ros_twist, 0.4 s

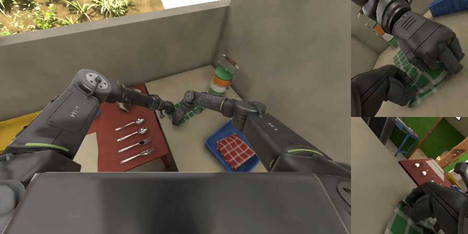R 460 -19 812, -1 1 -100, -59 81 1, 2, tips 14 35 102, 19 50 104, 6 50 104, -8 34 48, -18 35 43. L 539 37 811, 1 0 -100, -58 81 0, 1, tips 14 -34 102, 19 -47 103, 5 -48 103, -8 -35 48, -18 -35 43. Base. Head 0 60. Camera 118 1 1481, 50 0 -87, 0 -100 0

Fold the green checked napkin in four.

right_twist: {linear: {x: 0.002, y: -0.005, z: 0.001}, angular: {x: 0.00, y: 0.00, z: 0.00}}
right_gripper: {position: 0.000}
right_thumb: {thumb_x: 0.000, thumb_y: 0.003, thumb_z: -0.001}
right_index: {index_x: 0.000, index_y: -0.003, index_z: 0.000}
right_middle: {middle_x: -0.002, middle_y: -0.005, middle_z: 0.000}
right_ring: {ring_x: 0.001, ring_y: 0.002, ring_z: -0.003}
right_little: {little_x: 0.000, little_y: 0.000, little_z: 0.000}
left_twist: {linear: {x: 0.004, y: -0.006, z: 0.001}, angular: {x: 0.00, y: 0.00, z: 0.00}}
left_gripper: {position: 0.000}
left_thumb: {thumb_x: 0.000, thumb_y: -0.004, thumb_z: -0.001}
left_index: {index_x: 0.000, index_y: 0.005, index_z: 0.000}
left_middle: {middle_x: -0.001, middle_y: 0.005, middle_z: -0.001}
left_ring: {ring_x: -0.002, ring_y: -0.004, ring_z: -0.004}
left_little: {little_x: 0.000, little_y: 0.000, little_z: 0.000}
cmd_vel: {linear: {x: 0.000, y: 0.000}, angular: {z: 0.000}}
head: {pan: 0.00, tilt: 0.00}
